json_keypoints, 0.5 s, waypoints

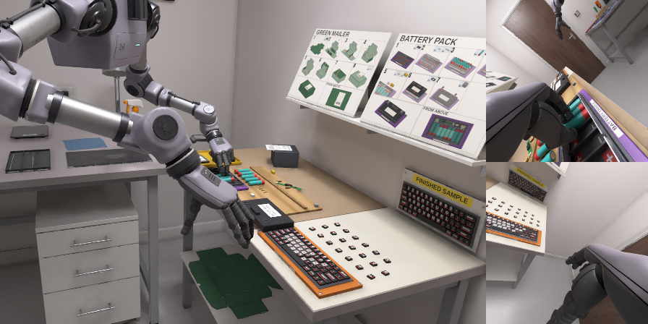R 419 -479 215, 0 0 -100, 100 0 0, 96, tips 15 -12 123, 26 105 124, 5 106 125, -16 106 122, -40 102 103. L 324 310 46, 30 -18 -94, -40 87 -29, 16, tips 15 -30 125, 22 -61 125, 5 -62 125, -12 -42 56, -28 -40 52. Base. Camera 517 -1169 593, -7 95 -32, 99 10 6
{"right": {"points": [418.9, -478.9, 335.4, 360.9, -478.9, 215.4, 476.9, -478.9, 215.4], "thumb": [15.0, -12.1, 123.1], "index": [25.9, 105.4, 124.4], "middle": [5.0, 106.3, 125.3], "ring": [-16.1, 106.2, 121.7], "little": [-39.7, 102.0, 103.2]}, "left": {"points": [288.8, 331.9, 158.7, 317.0, 325.7, 40.8, 331.5, 294.4, 51.4], "thumb": [15.3, -30.4, 124.8], "index": [21.7, -61.2, 125.3], "middle": [5.0, -61.7, 125.3], "ring": [-11.7, -42.2, 56.3], "little": [-27.6, -39.6, 51.5]}, "base": [0.0, 0.0, 0.000]}

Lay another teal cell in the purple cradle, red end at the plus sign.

{"right": {"points": [419.1, -479.3, 335.6, 361.0, -479.3, 215.6, 477.0, -479.3, 215.5], "thumb": [15.0, -12.0, 123.1]}, "left": {"points": [289.0, 331.7, 158.6, 316.2, 327.8, 40.0, 332.7, 292.1, 52.1], "thumb": [15.4, -28.9, 124.3], "index": [21.8, -66.4, 125.9], "middle": [5.0, -63.7, 125.3], "ring": [-11.5, -41.5, 56.6], "little": [-27.4, -39.6, 51.5]}, "base": [-0.1, 0.0, 0.000]}
